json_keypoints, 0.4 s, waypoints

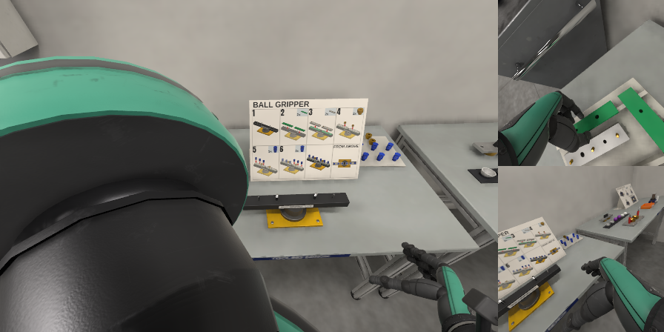R 383 45 176, -1 76 -65, 100 2 0, 96, tips 15 -12 123, 21 106 124, 4 106 125, -13 107 122, -28 104 102. L 111 733 36, 39 -23 -89, 78 -44 45, 15, tips 15 -26 125, 15 -67 125, 6 -44 75, -10 -40 66, -21 -39 59. Base. Head 58 46. Camera 44 69 636, 37 59 -72, 85 -53 0
{"right": {"points": [384.6, -46.1, 254.2, 324.8, 44.1, 176.5, 440.8, 46.0, 175.9], "thumb": [15.0, -12.0, 123.1], "index": [21.1, 105.7, 124.2], "middle": [4.0, 106.2, 125.3], "ring": [-12.5, 106.7, 121.6], "little": [-28.1, 104.4, 102.2]}, "left": {"points": [64.3, 760.5, 142.9, 124.7, 725.7, 43.8, 97.8, 740.9, 28.0], "thumb": [15.0, -25.8, 124.6], "index": [15.2, -67.3, 125.4], "middle": [6.5, -43.8, 74.8], "ring": [-9.7, -40.3, 65.9], "little": [-21.0, -39.3, 59.2]}, "base": [0.0, 0.0, 0.000], "head": [1.011, 0.801]}

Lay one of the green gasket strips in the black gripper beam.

{"right": {"points": [384.7, -46.2, 254.1, 324.9, 44.1, 176.4, 440.9, 45.9, 175.9], "thumb": [14.9, -11.9, 123.1], "middle": [3.9, 106.2, 125.3], "ring": [-12.6, 106.7, 121.6]}, "left": {"points": [67.7, 760.1, 134.2, 128.2, 725.2, 35.1, 101.2, 740.5, 19.3], "thumb": [15.1, -25.7, 124.5], "index": [14.9, -67.9, 125.2], "middle": [6.5, -43.7, 74.8], "ring": [-9.8, -39.9, 66.5], "little": [-20.7, -39.3, 59.2]}, "head": [1.010, 0.800]}
